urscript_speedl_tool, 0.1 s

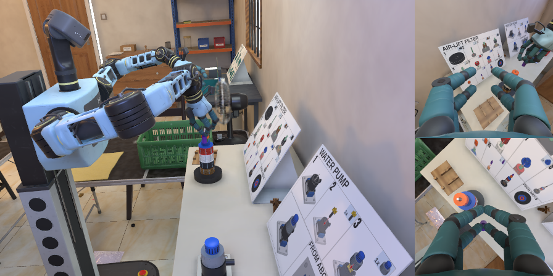R -27 422 1036, 25 93 26, 74 -1 -68, 0, tips 19 -6 130, 19 7 130, -19 7 131, -19 -9 131. L -51 314 1310, 69 42 -60, -66 0 -75, 26, tips 18 21 131, 19 -21 131, -19 -21 131, -19 21 131. Base. Camera 1451, -3 40 92, 100 7 0

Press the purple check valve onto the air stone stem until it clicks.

speedl(in_tool([0.158, -0.120, -0.022, 0.11, 0.03, -0.25]), a=5) # right
rq_move(255) # right
set_thumb([0.000, 0.000, 0.000]) # right
set_index([0.000, 0.000, 0.000]) # right
set_middle([0.000, 0.000, 0.000]) # right
set_ring([0.000, 0.000, 0.000]) # right
speedl(in_tool([0.000, 0.000, 0.000, 0.00, 0.00, 0.00]), a=5) # left
rq_move(196) # left
set_thumb([0.000, 0.000, 0.000]) # left
set_index([0.000, 0.000, 0.000]) # left
set_middle([0.000, 0.000, 0.000]) # left
set_ring([0.000, 0.000, 0.000]) # left
set_base([0.000, 0.000, 0.00])
